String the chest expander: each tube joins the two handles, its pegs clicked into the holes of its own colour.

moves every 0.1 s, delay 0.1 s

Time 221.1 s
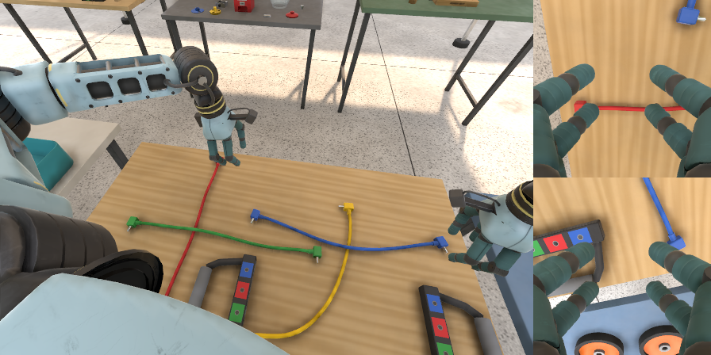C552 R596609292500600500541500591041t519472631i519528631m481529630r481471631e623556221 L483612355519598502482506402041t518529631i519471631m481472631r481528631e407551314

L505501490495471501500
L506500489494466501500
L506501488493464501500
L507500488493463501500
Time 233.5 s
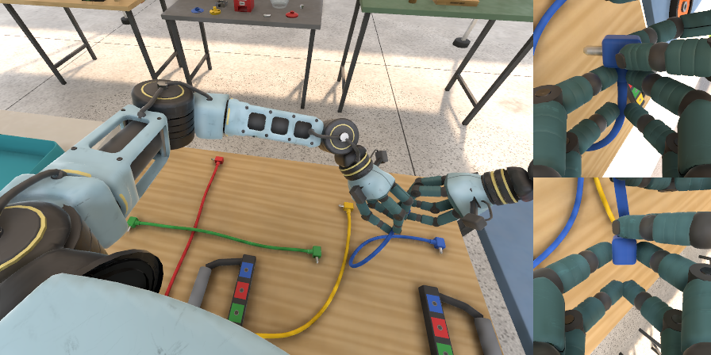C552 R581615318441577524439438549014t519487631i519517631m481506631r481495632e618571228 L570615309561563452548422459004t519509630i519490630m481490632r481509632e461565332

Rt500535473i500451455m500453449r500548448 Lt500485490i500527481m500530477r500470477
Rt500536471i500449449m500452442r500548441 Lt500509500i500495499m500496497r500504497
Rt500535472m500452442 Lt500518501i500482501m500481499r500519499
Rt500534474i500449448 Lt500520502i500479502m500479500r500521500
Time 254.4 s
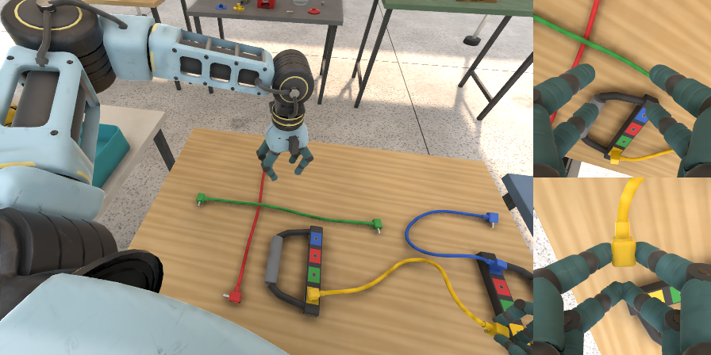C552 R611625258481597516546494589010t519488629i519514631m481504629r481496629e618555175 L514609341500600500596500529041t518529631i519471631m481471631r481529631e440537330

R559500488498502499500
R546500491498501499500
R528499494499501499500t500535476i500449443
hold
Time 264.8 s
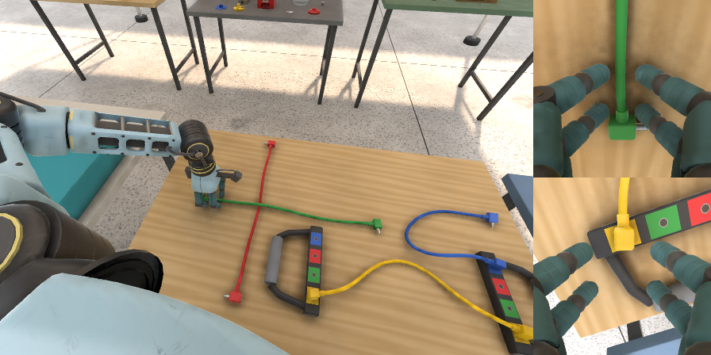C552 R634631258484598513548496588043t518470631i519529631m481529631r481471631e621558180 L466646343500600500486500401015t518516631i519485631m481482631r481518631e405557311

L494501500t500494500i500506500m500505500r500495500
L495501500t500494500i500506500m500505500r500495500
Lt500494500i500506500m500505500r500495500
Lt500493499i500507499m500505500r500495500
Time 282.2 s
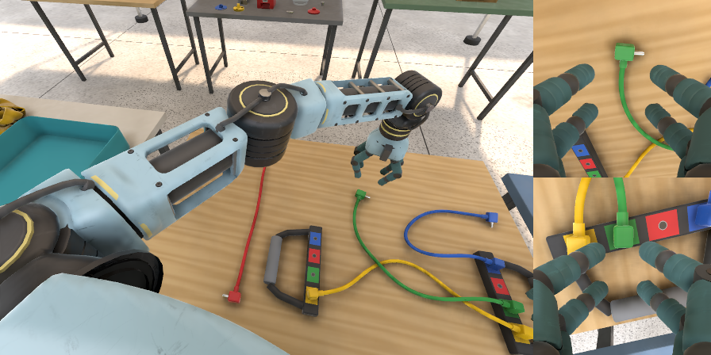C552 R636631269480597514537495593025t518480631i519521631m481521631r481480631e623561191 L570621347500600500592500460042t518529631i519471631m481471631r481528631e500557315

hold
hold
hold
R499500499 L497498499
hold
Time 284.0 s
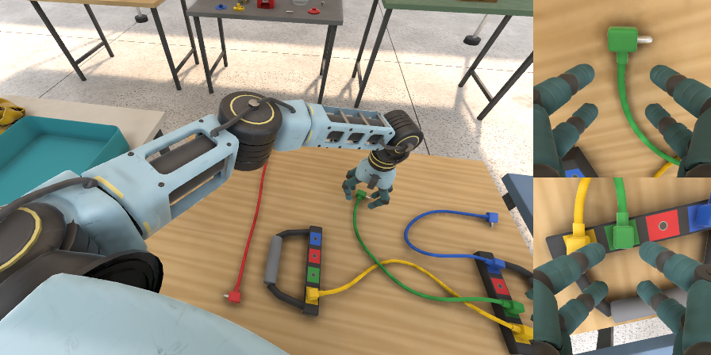C552 R636631269480597514537495593025t518480631i519521631m481521631r481480631e623561191 L567638339500600500589500454042t518529631i519471631m481471631r481528631e495563319

hold
hold
hold
Rt500491500i500509500m500509500r500491500 L498504499t500495500i500505500m500505500r500495500
L498509499
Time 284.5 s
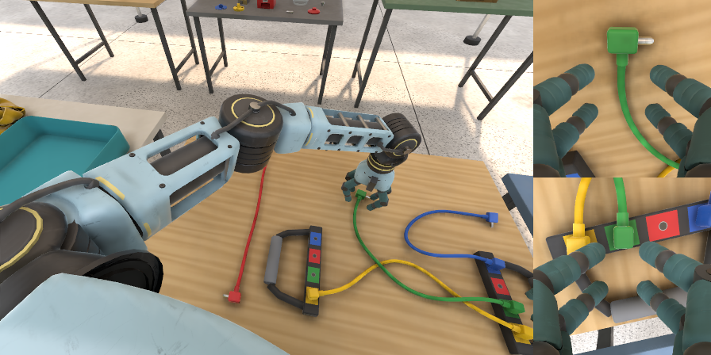C552 R636631269480597514537495593029t518478631i519522631m481522631r481478631e623561191 L567639339500600500589500454040t518528631i519472631m481472631r481527631e496565318

L498515499t500495500i500505500r500495500
L498518499t500495500i500505500m500505500r500495500
L499516500t500495500i500505500r500495500
L499511501t500495500i500505500m500504500r500495500
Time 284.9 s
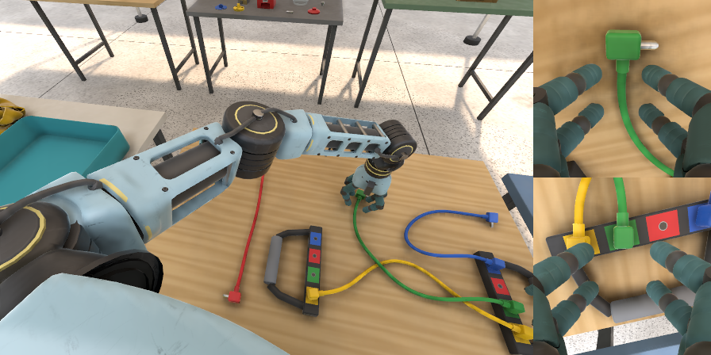C552 R636631269480597514537495593043t518471631i519530631m481529631r481471631e623561191 L567644339500600500589500454026t518521631i519478631m481478631r481521631e497567317

L500505503t500495500i500505500m500504500r500495500
L501502504t500495500i500505500m500504500r500495500
L501500504t500495500i500505500m500504500r500495500
R498498500500499500500 L501500504t500495500i500505500m500504500r500495500
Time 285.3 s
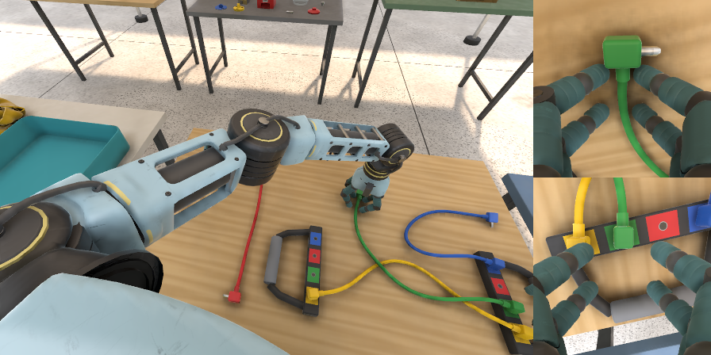C552 R636631269480597514537495593043t518471631i519530631m481529631r481471631e623561191 L568646340500600500589500454016t518515631i519483631m481482631r481516631e498569315

R495491500502493498500 Lt500495500i500505500m500504500r500495500
R491483501504486496500 Lt500495500i500505500m500504500r500495500
R486473502507477493500 Lt500499500i500501500m500504500r500495500
R481467504508471491500 Lt500501500m500504500r500495500
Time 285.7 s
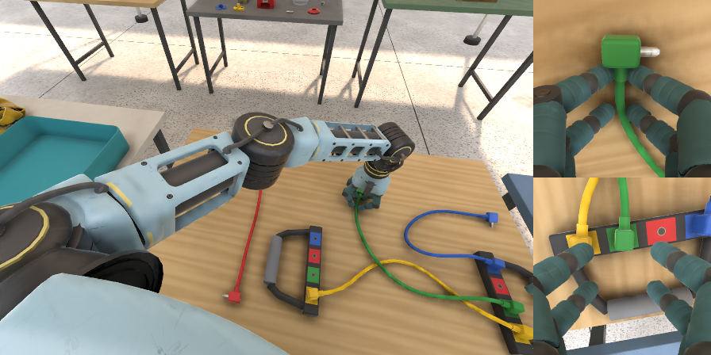C552 R634627269481597515524490596043t518471631i519530631m481529631r481471631e623560189 L568646341500600500589500454008t518511631i519487632m481487631r481510631e500569314

R474467506509466490500 Lm500504500r500495500
R468473508509465490500 Lm500505500r500494500
R462481509508464489500 Lm500506499r500493499
R458487510508464489500 L498497500m500507500r500492499
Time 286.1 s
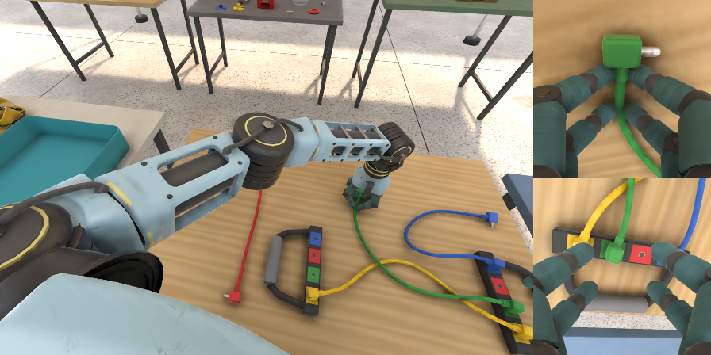C552 R625618272487597518485480597043t518471631i519530631m481529631r481471631e622558186 L569646341500600500589500454009t518512631i519487632m481487632r481508633e500569314

R456491511507464489500 L498492500m500506499r500496499
R454492511507464488500 L498486499500499500500t500483492i500525487m500527485r500473483
R454492511507464488500e503499510 L498480498500495500500t500469481i500543468m500545464r500455461
R454492510506464488500e503500514 L497477496500490501500t500474483
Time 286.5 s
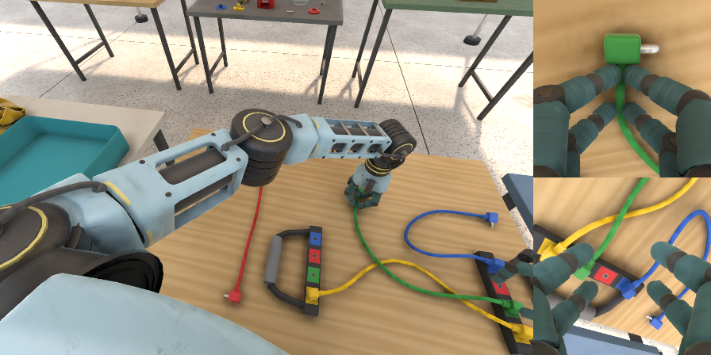C552 R611615276492597522445478580043t518471631i519530631m481529631r481471631e623558188 L569642341500600500589500455000t518505628i519495628m481488633r481508633e499567315

R454492510506464487500e504499516 L495476494501480502500t500482489i500527481m500538473r500461471
R454492511505464487500 L493476492501472503500t500483491i500526483m500536475r500463473
R454493511505464487500 L493476490501466505500t500480487i500531477m500541469r500458466
R454493511504464486500 L492475490501463506500t500476484i500535471m500545462r500455459
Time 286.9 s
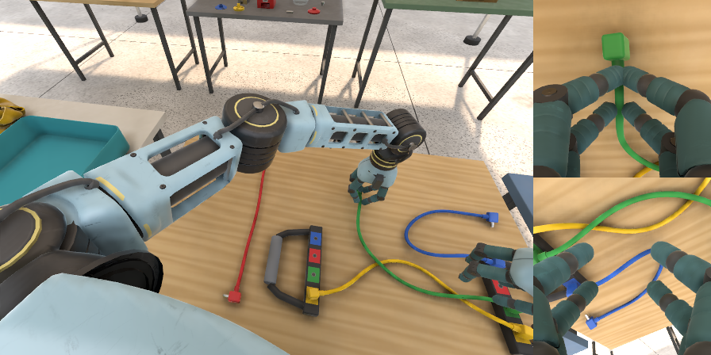C552 R598613279497597525418483554043t518471631i519530631m481529631r481471631e624557192 L567636339498600501597503476000t518505629i519495628m481488633r481508633e497563318

R454493510504464486500 L492475489500462508500t501475483i500536469m500546460r500454457
R454492511503464485500 L492476488499462509500t501475482i500536468m500547459r500453456
R454492511503464485500 L490479486498462511500t500474481i500537467m500547457r500453454
R454492511502464485500 L488482483497463512500i500537466m500548456r500452453
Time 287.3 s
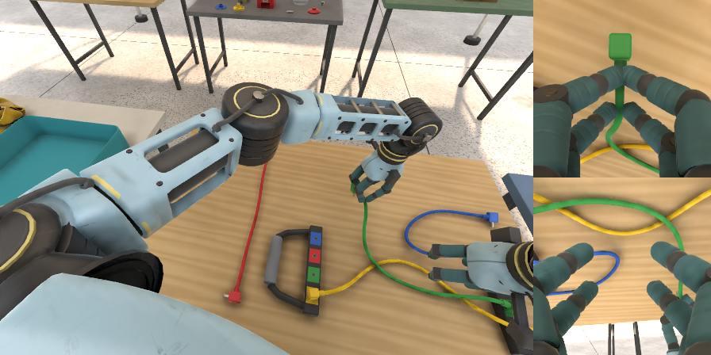C552 R584611283502596528401497516043t518471631i519530631m481529631r481471631e625558202 L565628336489599498598511518000t519505628i519496628m481488633r481507633e498559318

R453493511502465485500 L486486480495464513500t500473481i500538465m500548455r500452452
R453493510501465484500 L484489478493464513500t500473479i500539463m500549453r500451450
R454493511501465484500 L483491477491465514500t500472479i500539462m500549452r500451449
R454493511501465483500e485491553 L482491476489466515500t500472478i500540461m500549451r500451447
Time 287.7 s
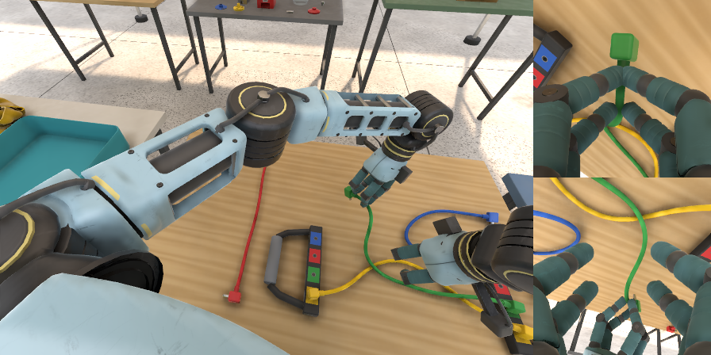C552 R569609287507595531404515476043t518471631i519530631m481529631r481471631e623559217 L561623329478597486580526554000t518505628i519496628m481489633r481507633e500558316

R454492511500465483500 L482491476486467515500t500471478i500540460m500550450r500450446
R454492510499465483500 L481491476483468515500t501471477i500541459m500550448r500450445
R454492510499466482500 L481492476480469514500i500541457m500550447r500450443
R454493510499466482500 L480492476478471513500t500470476i500541456m500551446r500449442
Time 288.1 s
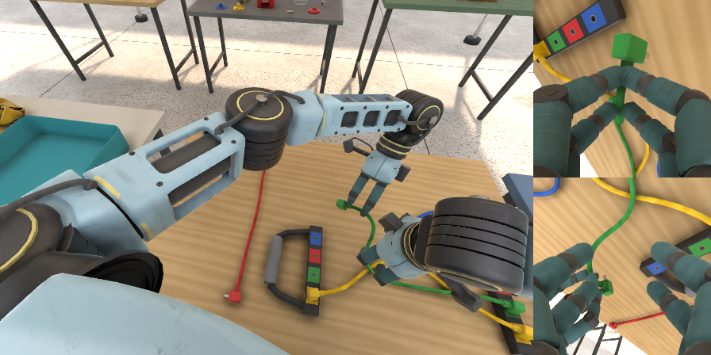C552 R555606291512593535425531441043t518471631i519530631m481529631r481471631e617556235 L556620321473588461549547573000t519505628i519496628m481489633r481507633e500560316

R454493511498466482500 L480492476476472511500t500469475i500542455m500551444r500449441e478514514
R454493511497466482500 L480492476474474510500i500542454m500551443r500449439e473516516
R454493511497466481500 L480492476471475509500t500469474i500543453m500551442r500449438
R456493510497467482500 L481493477470477507500t500468473i500543452m500552441r500449437
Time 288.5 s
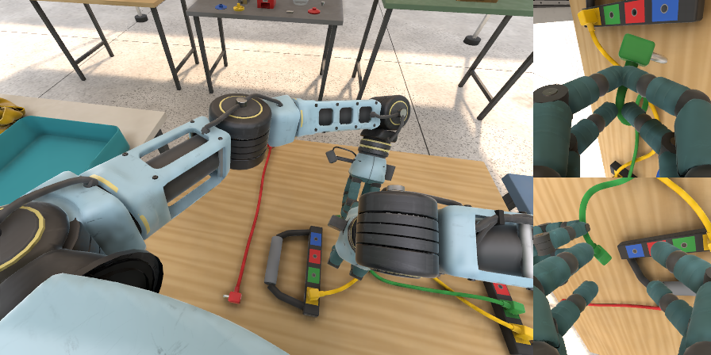C552 R541604294517591538461542418043t518471631i519530631m481529631r481471631e606551252 L550618313479571432519571568000t519504628i519496628m481489632r481507633e493565320

R462494508497472484500 L483493480473481505500
R470495505498478488500 L487495484479485503500
R481497502499487492500 L492496489486491502500
L496498494t500502503i500499503m500503499r500496498
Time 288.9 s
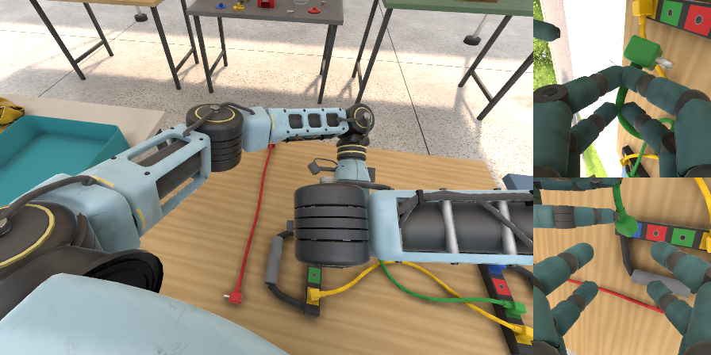C552 R529602297521589540495542410043t518471631i519530631m481529631r481471631e593546262 L546615306492548412502588548000t519504628i519496628m481489632r481507633e482572324

R498499500500498499500
Lt500500502i500500502
Lt500496500i500504500
Lt500495500i500506500
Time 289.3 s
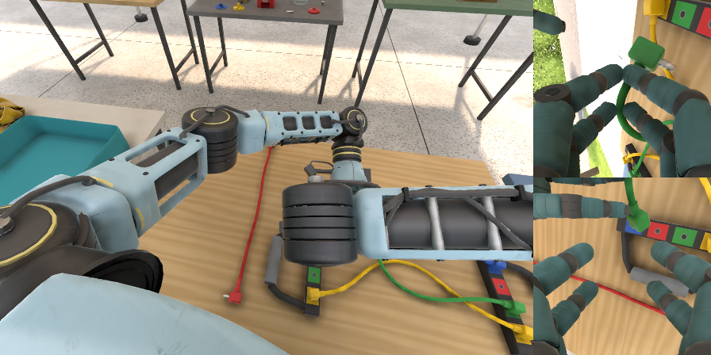C552 R528602298522589541499542409043t518471631i519530631m481529631r481471631e590546263 L545615306494544410500590544000t518507631i519493631m481488633r481509633e480574325

Lt500495500
Lt500494498i500508496m500510496r500489496
Lt500478486i500533477m500535478r500465477
Lt500466473i500547453m500550455r500451453
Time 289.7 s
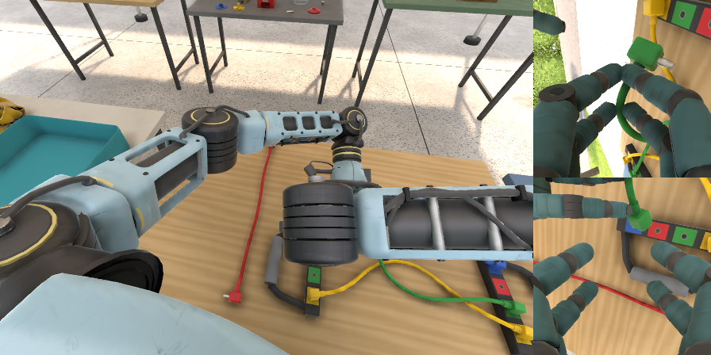C552 R528602298522589541499542409043t518471631i519530631m481529631r481471631e590546263 L545615305494544410500590544000t518505632i519494633m481488633r481508633e480574325

Lt500462464i500550438m500553439r500448436
Lt500463466r500448437
Lt500464467
Lt500465468m500553440
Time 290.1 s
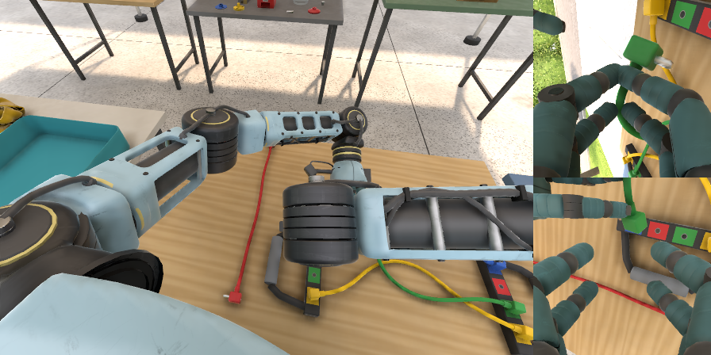C552 R528602298522589541499542409043t518471631i519530631m481529631r481471631e590546263 L545615305494544410500590544000t518502630i519494632m481489632r481507633e480574325

hold
hold
hold
hold
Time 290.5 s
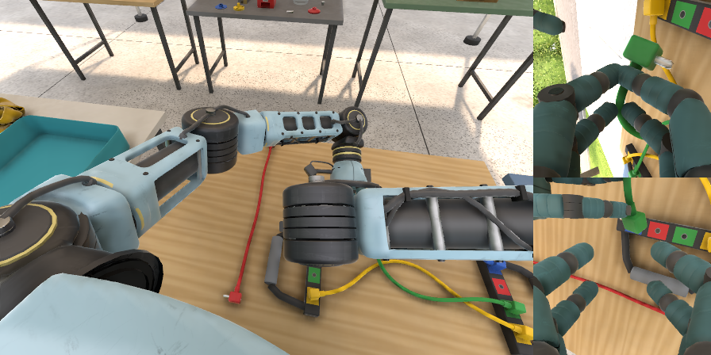C552 R528602298522589541499542409043t518471631i519530631m481529631r481471631e590546263 L545615305494544410500590544000t518502630i519494632m481489632r481507633e480574325

hold
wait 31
L500501503505500499500
L500503509511500499500
L501507517521501497500
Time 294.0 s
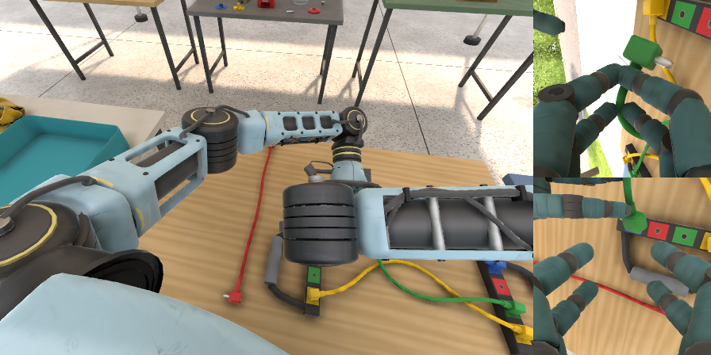C552 R528602298522589541499542409043t518471631i519530631m481529631r481471631e590546263 L545615306494544411500590544000t518502630i519494632m481489632r481507633e480573325

L502510524528502496500
L503511528533502496500
L503512530535502496500
L503512530536502496500
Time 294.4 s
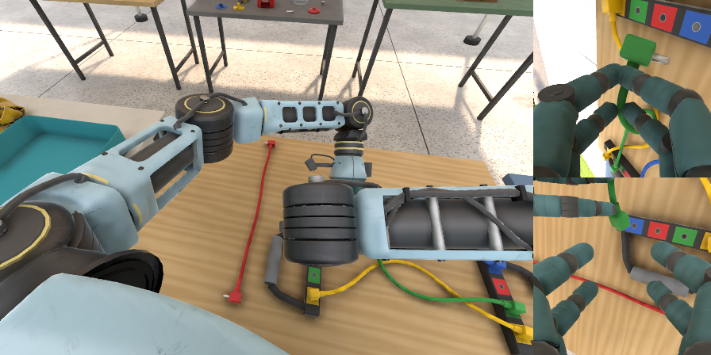C552 R528602298522589541499542409043t518471631i519530631m481529631r481471631e590546263 L546619314495570429505571570000t518502630i519494632m481489632r481507633e477566328

L502513530537502496500
L503514529537502496500
L503515528536503496500
L503517525535503496500
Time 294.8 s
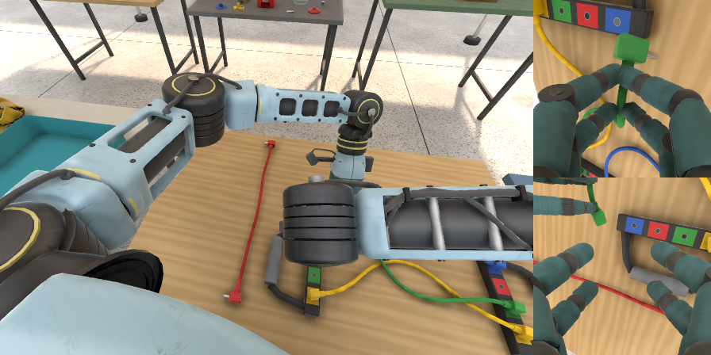C552 R528602298522589541499542409043t518471631i519530631m481529631r481471631e590546263 L547625325497593463509537592000t518502630i519494632m481489632r481507633e475559330

L502520521532503497500
L501522514524502498500
L501522508516501498500
L500522504
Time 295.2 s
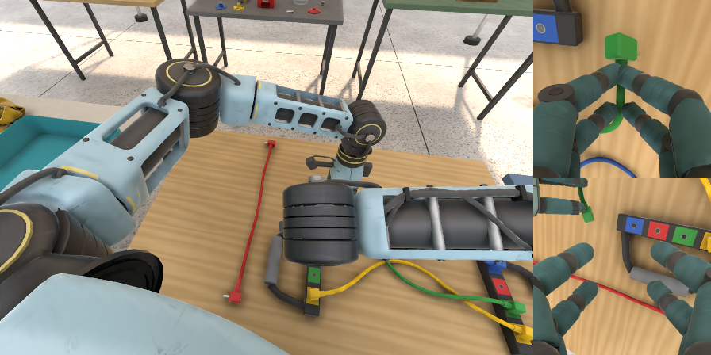C552 R528602298522589541499542409043t518471631i519530631m481529631r481471631e590546263 L548631333499600493513507599000t518502630i519494632m481489632r481507633e474557330

L500521501
L500517500
L500513499
L499508498
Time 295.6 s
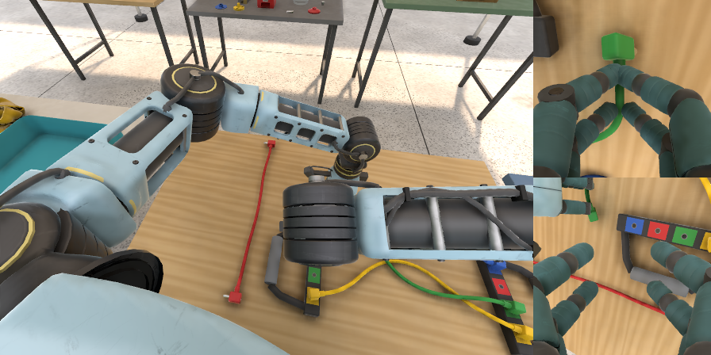C552 R528602298522589541499542409043t518471631i519530631m481529631r481471631e590546263 L548638334500600500513500599000t518502630i519494632m481489632r481507633e475559330

hold
L499501499
hold
hold
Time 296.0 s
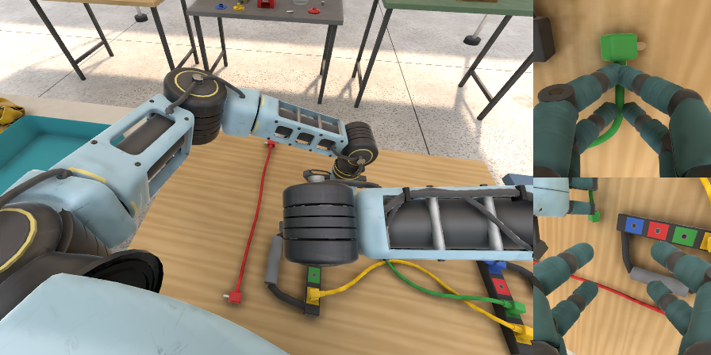C552 R528602298522589541499542409043t518471631i519530631m481529631r481471631e590546263 L548640334500600500513500599000t518502630i519494632m481489632r481507633e475560330

hold
Lt500468473i500549447m500551449r500450446
L501499499t500472478i500545457m500548458r500453456
L502500499t500476484i500541467m500543468r500458466
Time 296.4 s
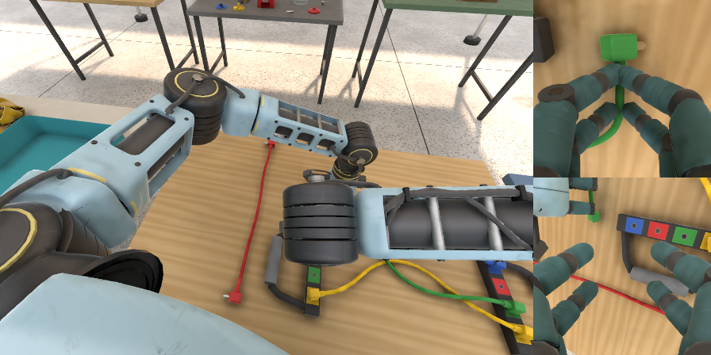C552 R528602298522589541499542409043t518471631i519530631m481529631r481471631e590546263 L548640334500600500513500599000t518502630i519494632m481489632r481507633e475560330

Lt500477485i500538470m500540471r500460469
Lt500474482i500542464m500545465r500456463
L500499499t501470478i500546457m500548458r500452456
Lt501467474i500548449m500551451r500450448
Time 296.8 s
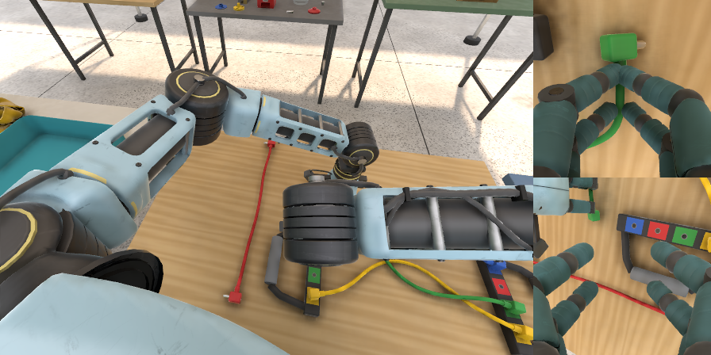C552 R528602298522589541499542409043t518471631i519530631m481529631r481471631e590546263 L548640334500600500513500599000t518503630i519494632m481489632r481508633e476561329

Lt500465469i500550441m500552443r500448440
Lt500465468i500550439m500553441r500448438
Lt500476481i500541460m500545461r500457459
Lt500503497i500514488m500516489r500484487
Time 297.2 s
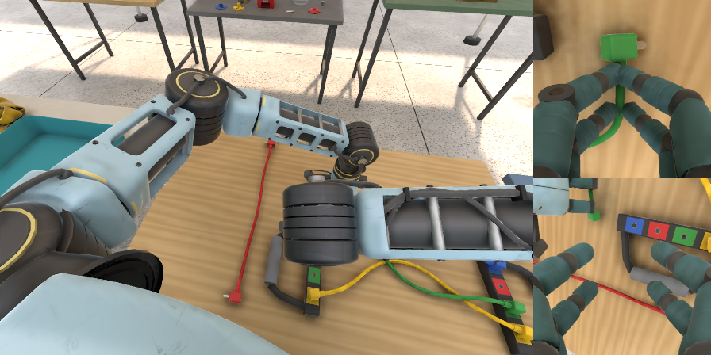C552 R528602298522589541499542409043t518471631i519530631m481529631r481471631e590546263 L548640334500600500513500599000t519502629i519494632m481489632r481507633e476561329

Lt500524502i500481498m500486498r500517498
Lt500524502i500476500m500481499r500522498
Li500477502m500479500r500524499
Li500488501m500489500r500512500
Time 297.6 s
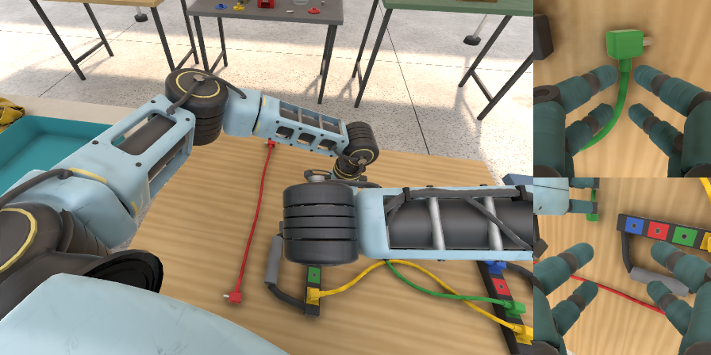C552 R528602298522589541499542409043t518471631i519530631m481529631r481471631e590546263 L548640334500600500513500599021t519521630i519484630m481481631r481518631e475561329

Lm500497500r500503500
Lr500499501
L500498499
L500496499m500501500
